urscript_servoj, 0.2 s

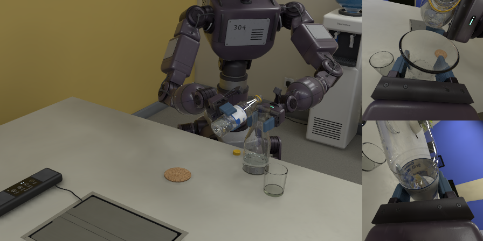R joints 41 27 -4 88 -145 28 -73, 819 -254 247, 95 30 -9, 19 -32 93, 57. L joints 71 23 -61 71 -138 6 19, 761 -136 196, 55 -82 -17, -83 -56 0, 61. Torso joints 202. Camera 2257 -735 918, -89 19 -41, 20 98 2
servoj([0.7203, 0.4721, -0.0711, 1.5346, -2.5377, 0.4908, -1.2801]) # right
rq_move(100) # right
servoj([1.2375, 0.3994, -1.0672, 1.2402, -2.4149, 0.1090, 0.3398]) # left
rq_move(90) # left
set_torso([0.202])

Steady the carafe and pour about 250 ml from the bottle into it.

servoj([0.7134, 0.4363, -0.0448, 1.5388, -2.5302, 0.5168, -1.2344]) # right
rq_move(109) # right
servoj([1.2354, 0.4007, -1.0670, 1.2423, -2.4149, 0.1097, 0.3400]) # left
rq_move(112) # left
